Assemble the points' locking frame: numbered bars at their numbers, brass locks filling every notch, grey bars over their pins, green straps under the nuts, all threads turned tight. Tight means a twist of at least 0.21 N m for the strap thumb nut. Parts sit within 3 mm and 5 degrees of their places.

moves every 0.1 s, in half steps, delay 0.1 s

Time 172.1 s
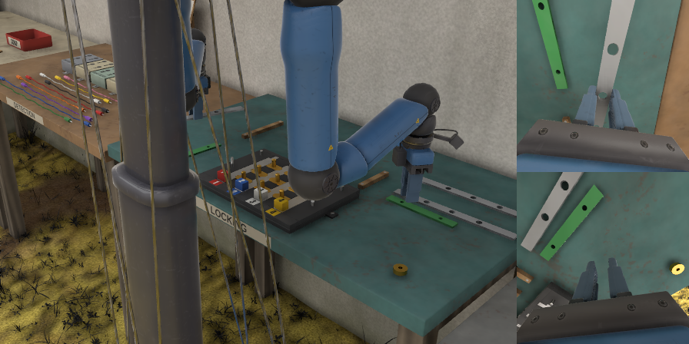C527 R587674564500600500515500401021e527635515 L455677697499600501456499590024e452631619

L549496401498536499500
L553498397498540499500
L556498406500542500500
L561498419500542500500
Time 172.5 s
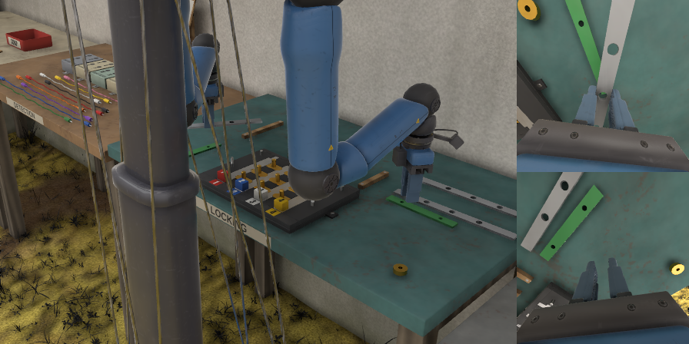C527 R587674564500600500515500401021e527635515 L467676675500600500483499599024e453635601

L573500440498542499500
L586500455498542499500
L595500450498542499500
L596500430498542499500
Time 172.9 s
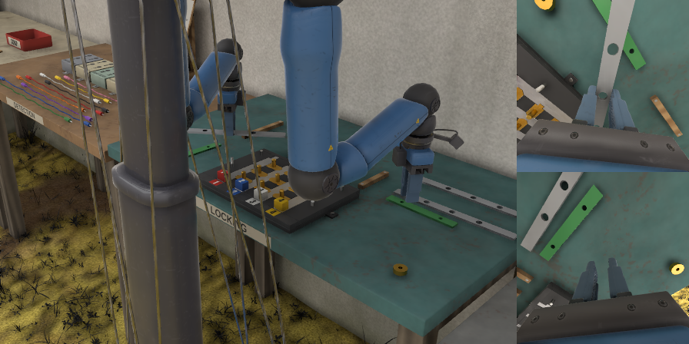C527 R587674564500600500515500401021e527635515 L484676662499600500515500599024e451635592

L587498398498542499500
L574498370498542499500
L556498354500542497500
L540498348500540497500
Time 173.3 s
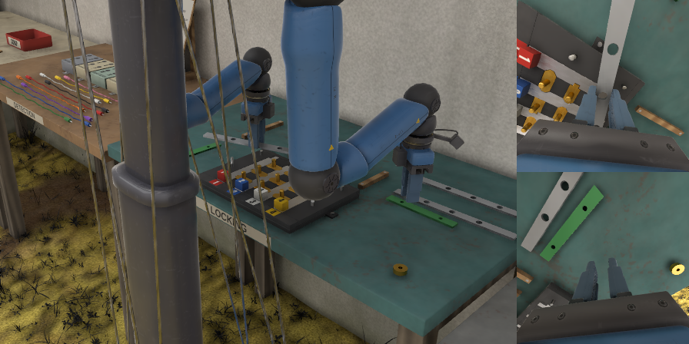C527 R588675564500600499515500401021e527635515 L502676638499600500546500589024e446635587

L521500356498538499500
L505502374497534500500
L494506407497524500500
L491512437498516499500
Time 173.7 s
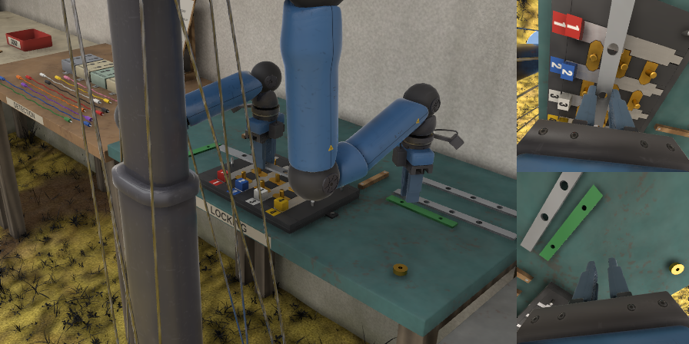C527 R587674564500600500515500401021e527635515 L505676609499600501569500573024e432633586

L493518464498510499500
L497520485
L499512494
hold
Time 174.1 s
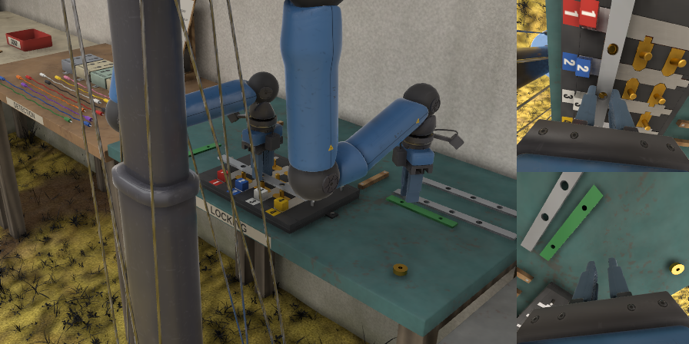C527 R587674564500600500515500401021e527635515 L504680602500600500573500568024e426631588

hold
hold
L500502500
L502508501
L500510500
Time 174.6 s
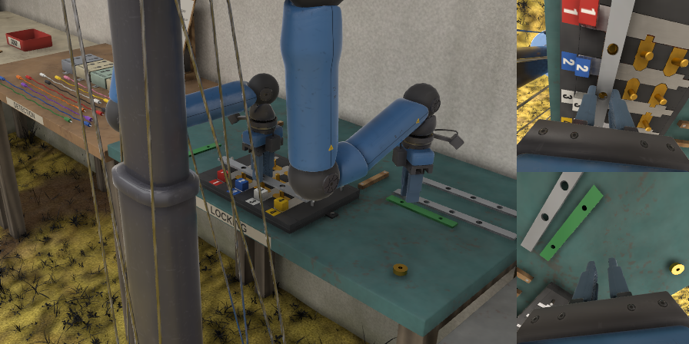C527 R587674564500600500515500401021e527635515 L504681602500600500573500569024e426631588

L500512500
L500516500500502500500
L500520500
L500516500
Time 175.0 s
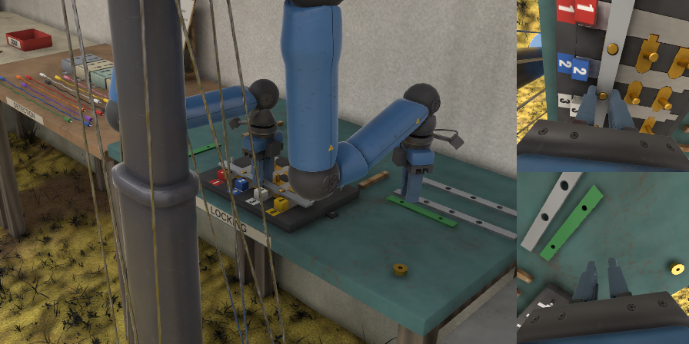C527 R587674564500600500515500401021e527635515 L504685602499600500573500568024e426631588

L500512500500500500510
L500508500500500500507
L500502500
hold
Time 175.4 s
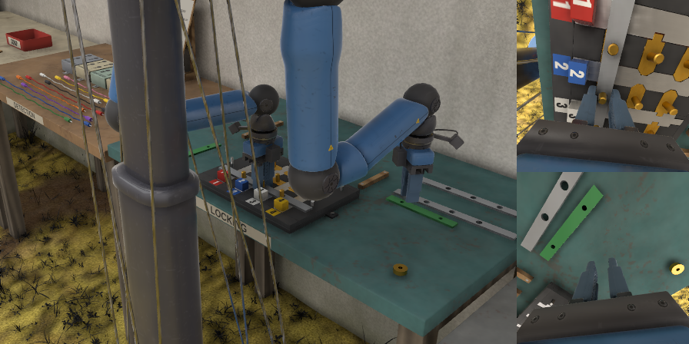C527 R587674564500600500515500401021e527635515 L504688602500600500573500568026e426631588

hold
hold
hold
hold
R509510505500508500517 L498488499
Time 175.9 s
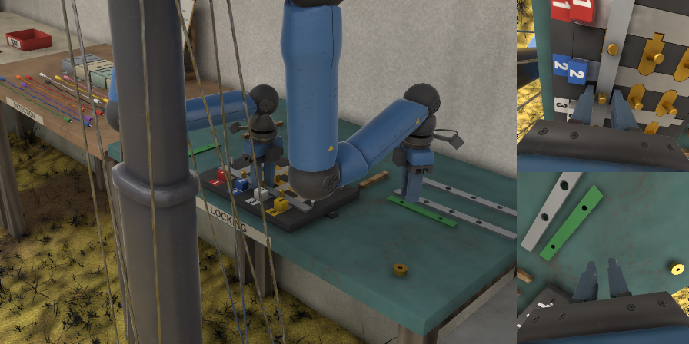C527 R587675564500600500515500401021e527635515 L504688602500600500573500568031e426631588

R520520510500518500500 L500472500500498500500
R536516518501532498500 L503452510500496500500
R555506528501546498500 L503440522500490500500
R573500537500560500500 L504454547500480500500
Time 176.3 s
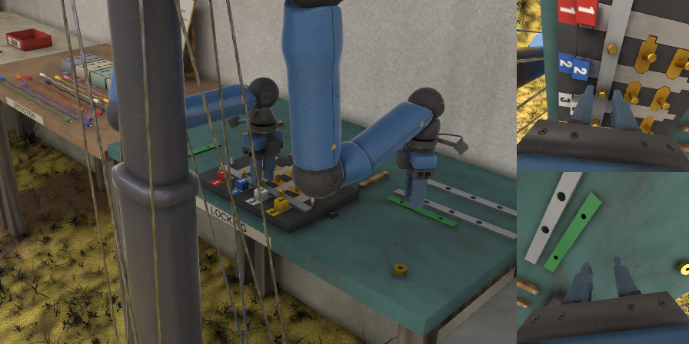C527 R592678566500600500501500400038e530635518 L504682603500600500572500569031e426632588

R585500541500570500500 L499474573500472500500
R580500540500568500500 L485488603500462500500
R571500536500560500500 L468498625500456500500
R553508526501546498500 L443502631502452501500
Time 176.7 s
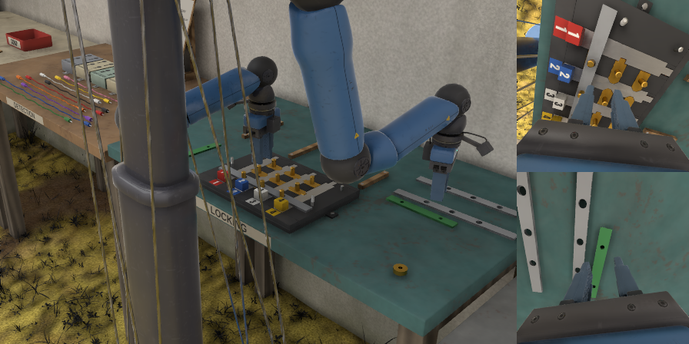C527 R609678575499600500453500412038e545632528 L503675619500600500556500583031e433633583

R536520518500532497500 L420500628502448501500
R521524512498522499500 L405500618502446501500
R511520506501512498500 L388500608502446501500
R503518502 L375500595502444501500
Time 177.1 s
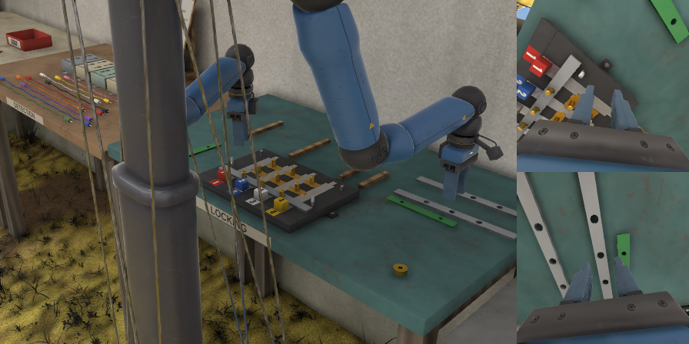C527 R618682579500600499431499428038e553628534 L487675646501600499520501598031e444634582

R502510501500500500500 L366502580502442504500
R500502500 L363502565502438504500
L369500550500436503500
L382500534500438503500
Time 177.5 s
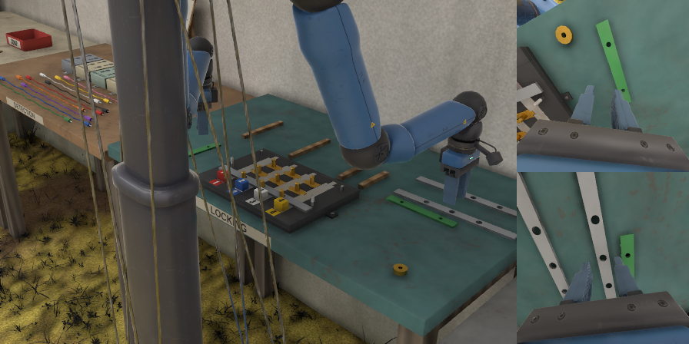C527 R619684580500600500429500429038e554628534 L458675664501600499476501597031e451635587

L396500515500442503500
L411500504500446503500
L429500506500454503500
L445502515502466501500
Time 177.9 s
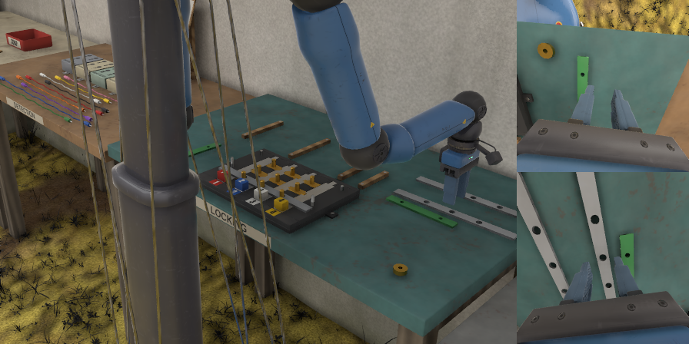C527 R619684580500600500430500429038e553628534 L435675669501600499436501577031e451635593

L462500519502478501500
L476500517499486502500
L489500511
L498500503
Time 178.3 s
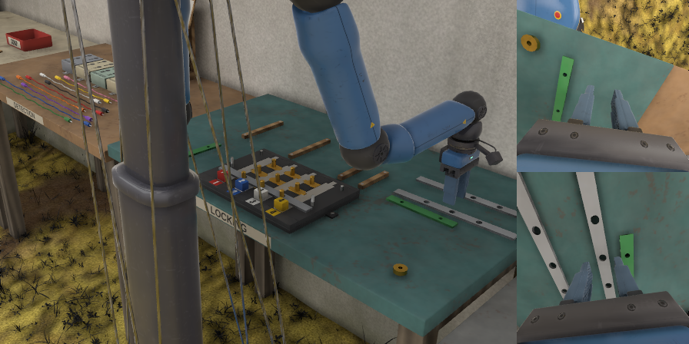C527 R619684580500600500430500429038e553628534 L426675672500600500422500563031e449635598

hold
hold
hold
R500502500
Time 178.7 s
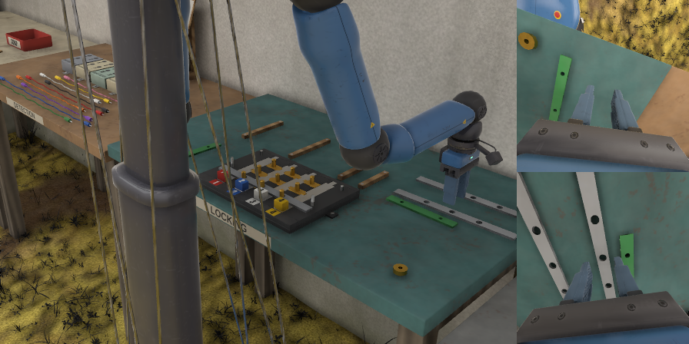C527 R619684580500600500430500429038e553628534 L425675673500600499422500563031e449635599

R500512500
R502522501
R502530501
R500534500
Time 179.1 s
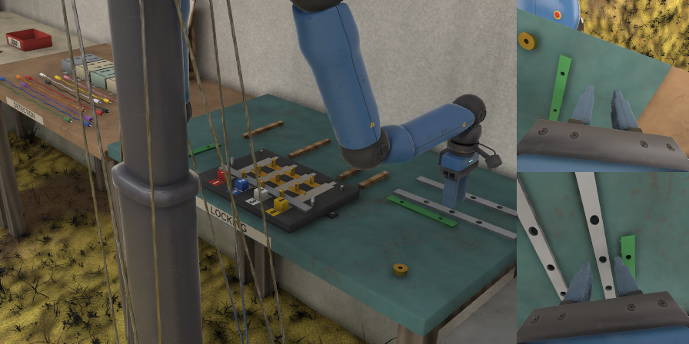C527 R619687580500600500430500429038e554628534 L425675673500600499422500563031e449635599

R500528500
R500518500500500500462
R500510500
R498506499
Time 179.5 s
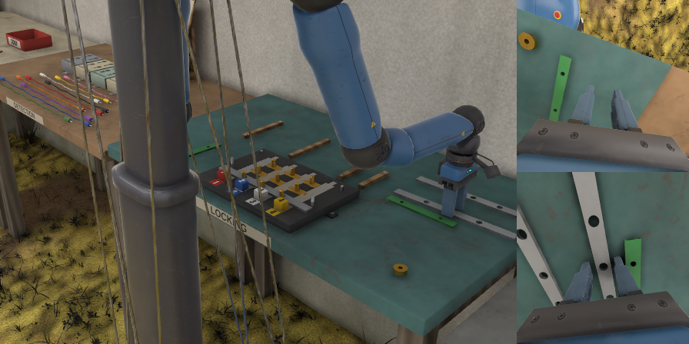C527 R619693580500600500430500429038e554628534 L425675673500600499422500563031e449635599

hold
R500500500
hold
hold
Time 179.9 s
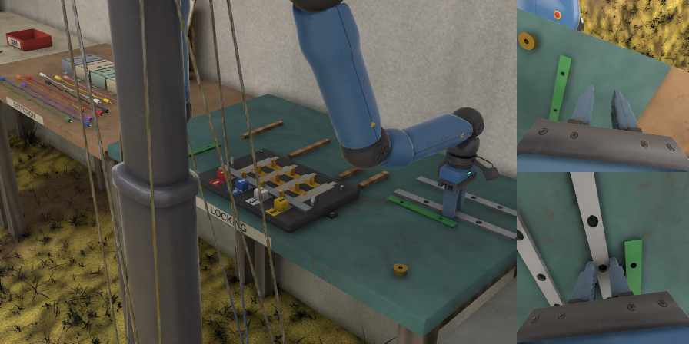C527 R619694580500600500430500429024e554628534 L425675673500600499422500563031e449635599

hold
hold
R500486500
R500470500
R497446500
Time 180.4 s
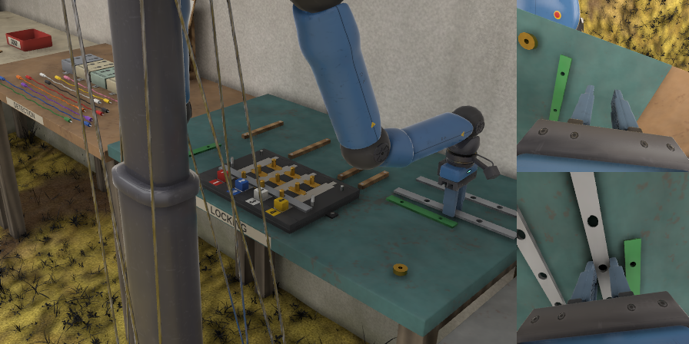C527 R619692580500600500430500429024e554628534 L426675673500600499422500563031e449635599

R489430501
R470432509
R445448518
R419470525 L498500499
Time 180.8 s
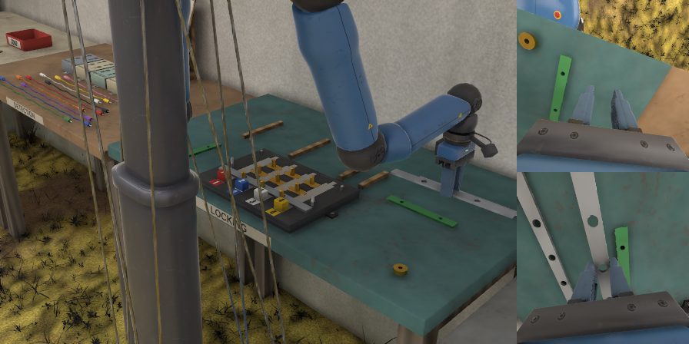C527 R614679581500600500429500429024e552629533 L426675673500600499422500563031e449635599

R398488532500502500500
R386498535
R380498536
R380498536
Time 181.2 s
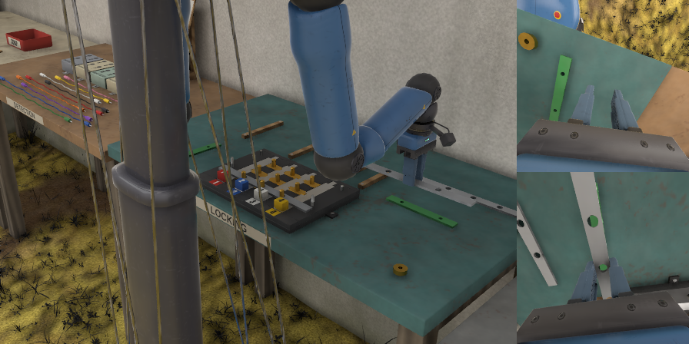C527 R591676588501600500429500430024e540632530 L425675672500600499422500563031e449635599

R379500537502502501500
R379500537
R381500539
R379500537
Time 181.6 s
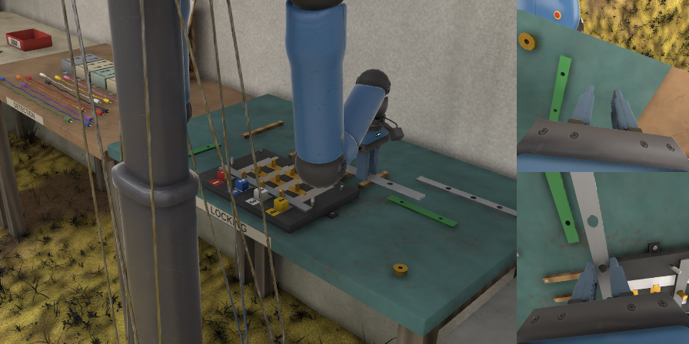C527 R564676596501600500428501431024e531634526 L425675672500600499422500563031e449635599

R379498537500502503500
R381498539
R381498539
R385498537
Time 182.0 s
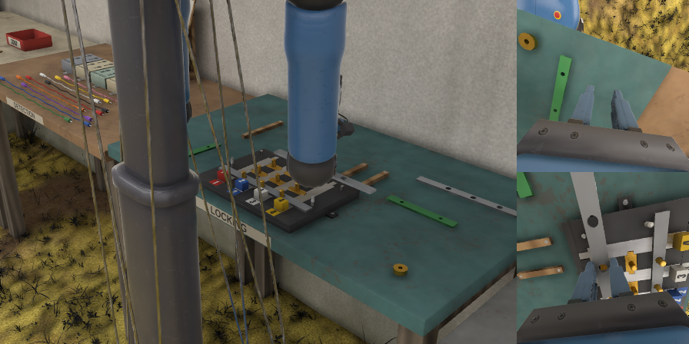C527 R538676604500600500427500431024e527634526 L425675672500600499422500563031e449635599

R394500534
R415506527
R440512521
R466516511500502500500
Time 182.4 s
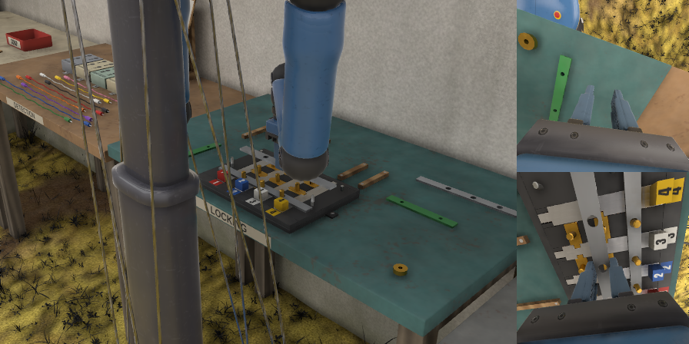C527 R517678611500600500427500431024e524633532 L425675673500600499422500563031e449635599

R485516506
R498510503
R500502500
hold
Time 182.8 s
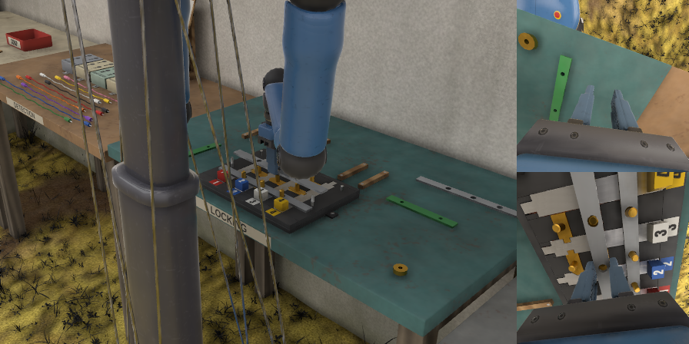C527 R514681612500600500427500432024e522633533 L425675672500600499422500563031e449635599

hold
R500502500
R502508501
R502512501
R501512498
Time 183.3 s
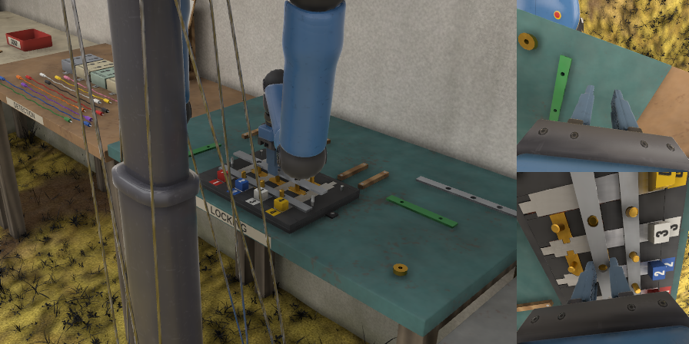C527 R514682612500600500427500432024e523633533 L425675672500600499422500563031e449635599

R501516498
R500520500
R500516500
R500512500500498500510
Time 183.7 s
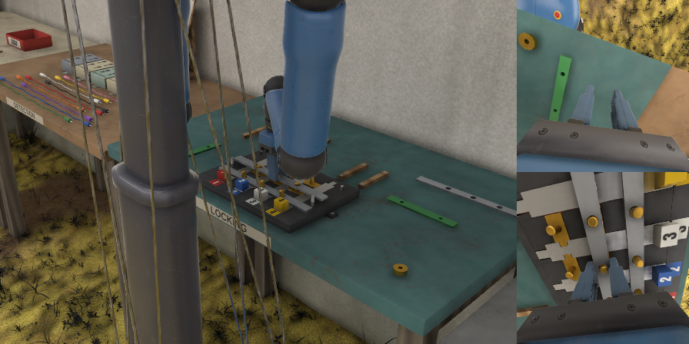C527 R514686612500600500427500432024e523633533 L425675672500600499422500563031e449635599

R500506500500498500507
R498502499
hold
R500502500
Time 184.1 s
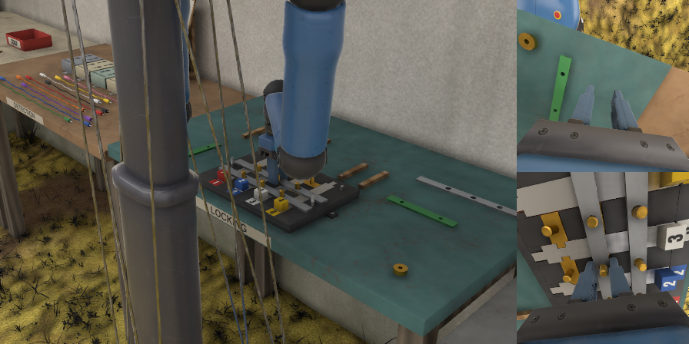C527 R514688612500600500427500431030e523633533 L425675672500600499422500563031e449635599

hold
hold
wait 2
R500488500
R503472500500500500507
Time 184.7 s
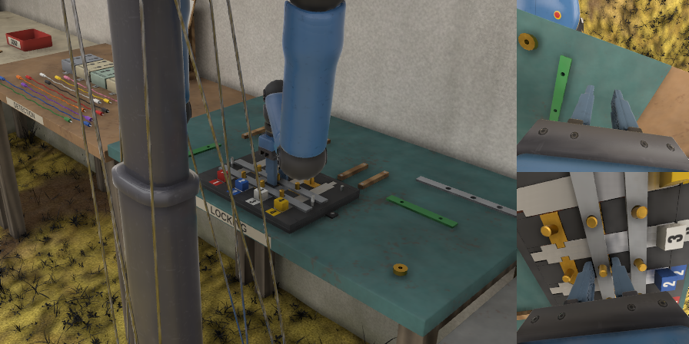C527 R514688612500600500427500431030e523633533 L425675672500600499422500563031e449635599

R511456499
R525452497
R551466494
R574486490
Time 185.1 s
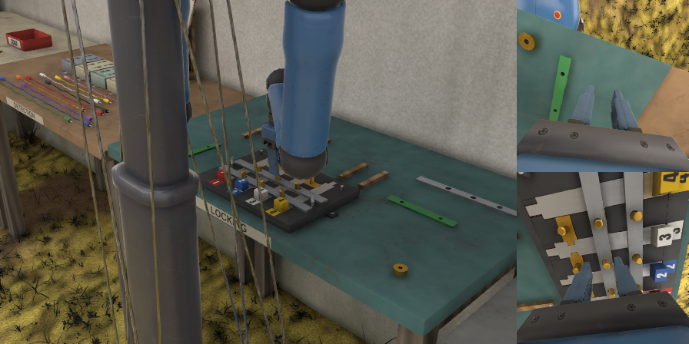C527 R517680612500600500427500431037e523633533 L425675672500600499422500563031e449635599

R597496487
R612498486
R618500486
R621500485
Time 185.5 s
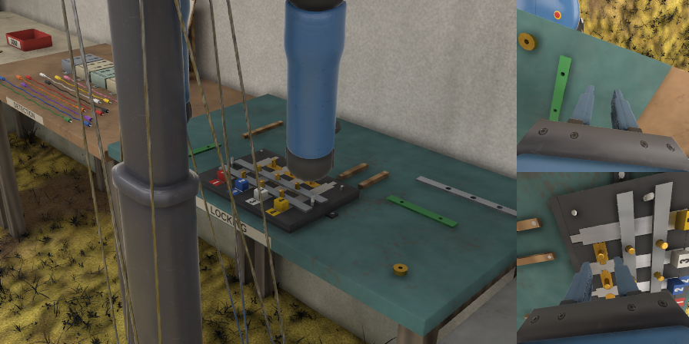C527 R537678609500600500427500431037e527633531 L425675672500600499422500563031e449635599

R621500485
R621500485501498498500
R621500485
R621500485
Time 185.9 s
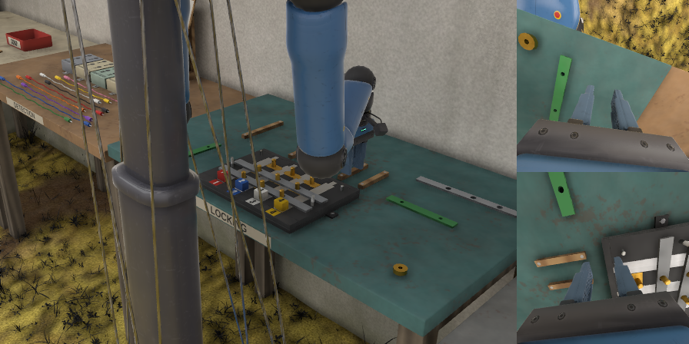C527 R564678606499600500428500431037e533633534 L425675672500600499422500563031e449635599

R621500485498498499500
R622500487
R622500487
R621500485
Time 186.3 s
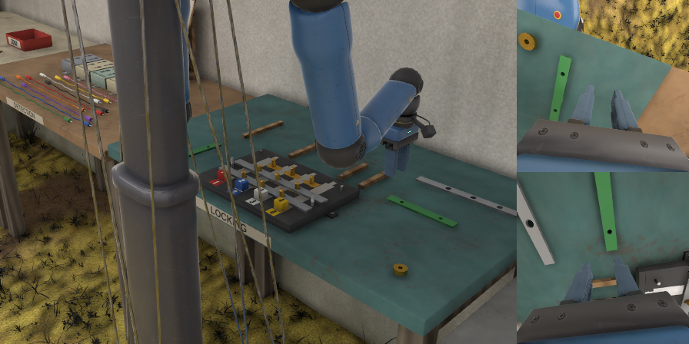C527 R591678603499600500429499430037e544629540 L425675672500600499422500563031e449635599

R620500487
R620498487501498498500
R614498488
R601502488
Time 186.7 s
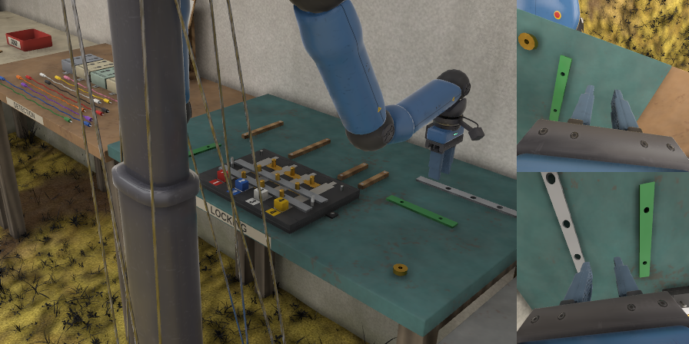C527 R618678600499600500429499430037e560622546 L425675672500600499422500563031e449635599

R579514491
R555526495
R530528498
R510522500
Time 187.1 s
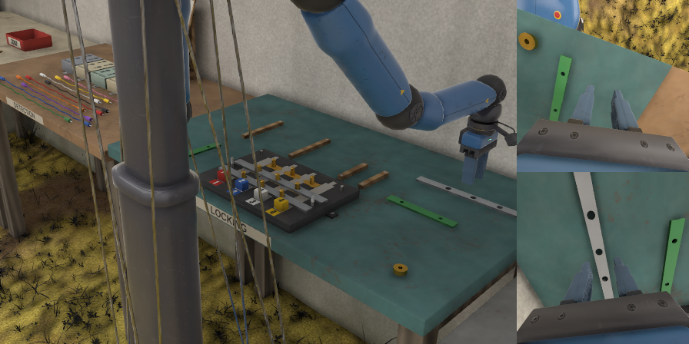C527 R636681598499600500429500429037e573612550 L426675672500600499422500563031e449635599

hold
R500502500
hold
hold
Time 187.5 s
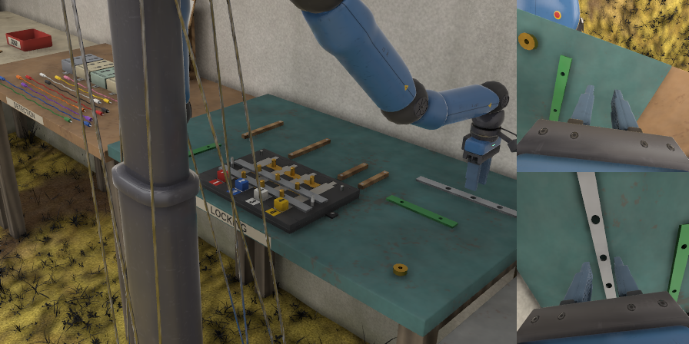C527 R637684598500600500429500429037e574611551 L425675672500600499422500563031e449635599

R499512502
R499526502
R500532500
R500532500
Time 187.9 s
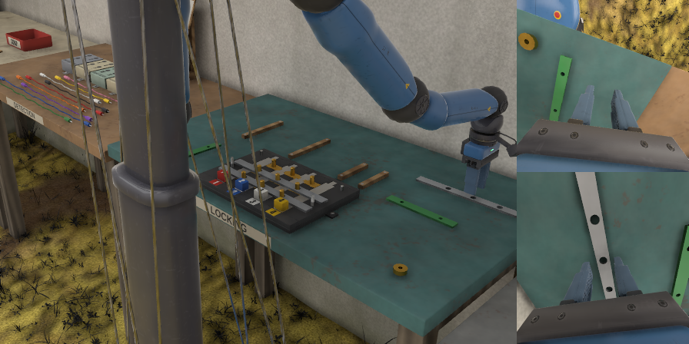C527 R637688598500600500429500429037e575610551 L425675672500600499422500563031e449635599

R500526500
R500518500498500499462
R498512499
R500506500
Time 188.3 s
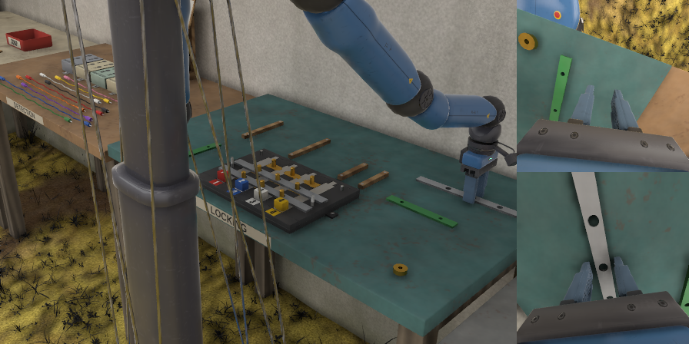C527 R637694598500600500429500429037e577607553 L425675672500600499422500563031e449635599

hold
hold
hold
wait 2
R498488499
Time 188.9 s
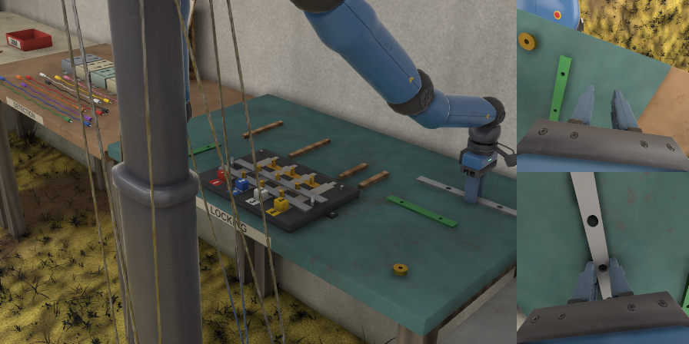C527 R637694598500600500429500429024e578607553 L425675672500600499422500563031e449635599

R498470499
R499444502
R492428501
R472432506
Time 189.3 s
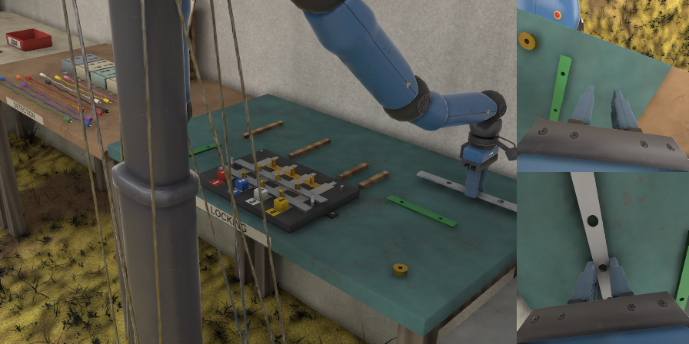C527 R637688598500600500429500429024e575610551 L426675673500600499422500563031e449635599

R451446510
R426468516
R407488521
R392498524
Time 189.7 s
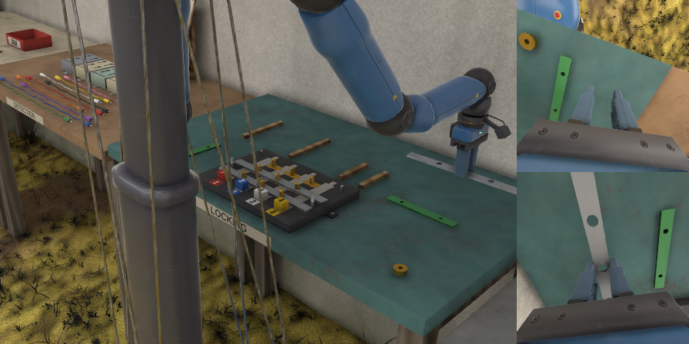C527 R627677600500600500429500430024e566618548 L425675672500600499422500563031e449635599

R385498524502502501500
R382498524
R382498524
R383498525
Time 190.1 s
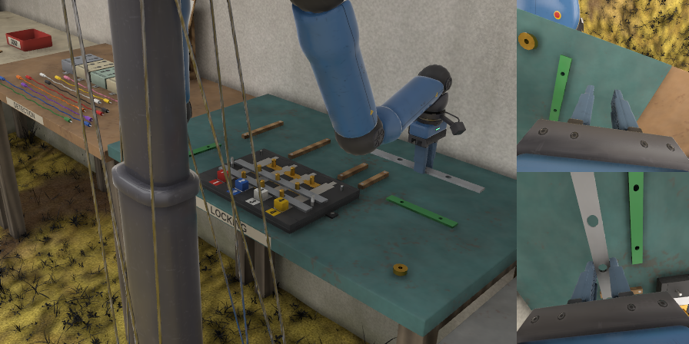C527 R602676605500600500428500430024e550626544 L425675673500600499422500563031e449635599

R383500525
R383500525499502502500
R382498527
R382498527
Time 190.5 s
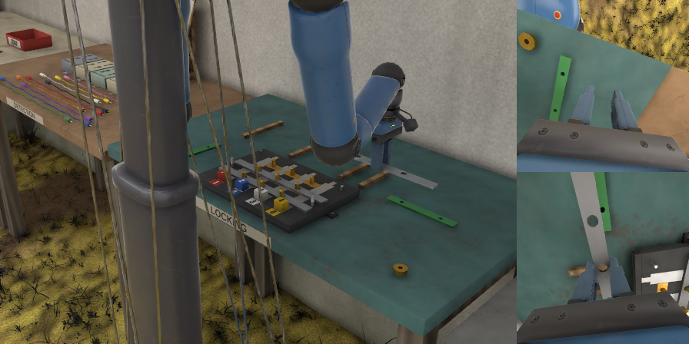C527 R576677610500600500428500431024e539630541 L425675672500600499422500563031e449635599

R383498525502500501500
R383498525
R383498525
R389498525
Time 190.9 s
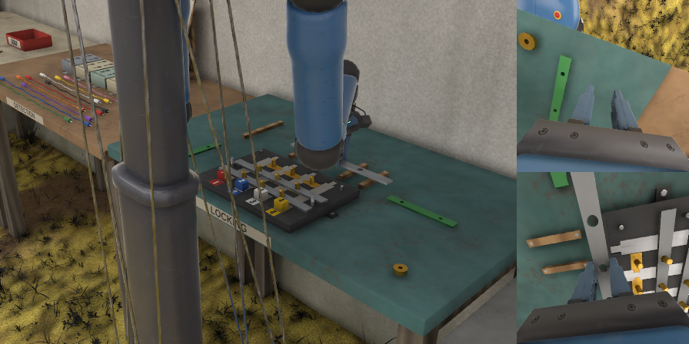C527 R550676616500600500427500431024e531631539 L425675672500600499422500563031e449635599

R400500523
R421506519500502500500
R445512512
R468516508
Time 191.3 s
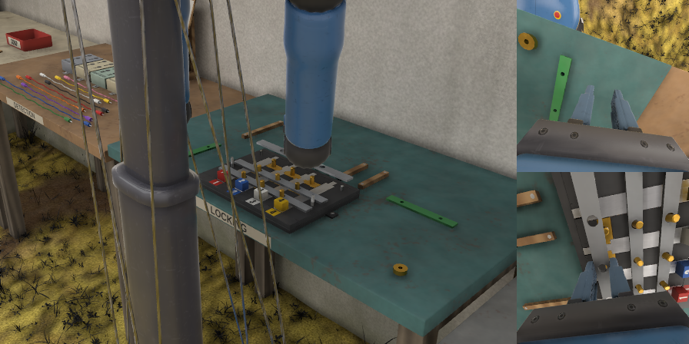C527 R528677620501600500427500432024e525631541 L425675672500600499422500563031e449635599

R488516503
R499510502
R500502500
hold
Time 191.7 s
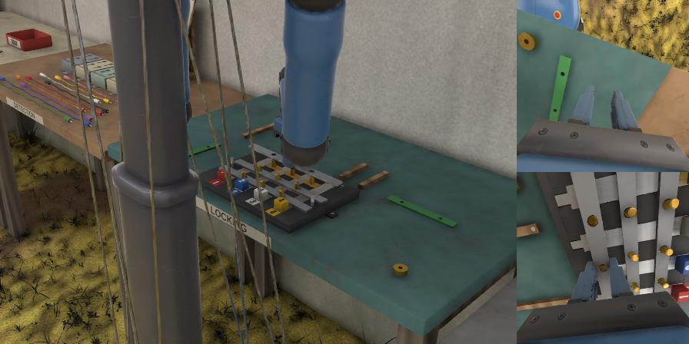C527 R524681621500600500427500432024e524631542 L425675672500600499422500563031e449635599

hold
R500502500502498501500
R502506501
R500510500
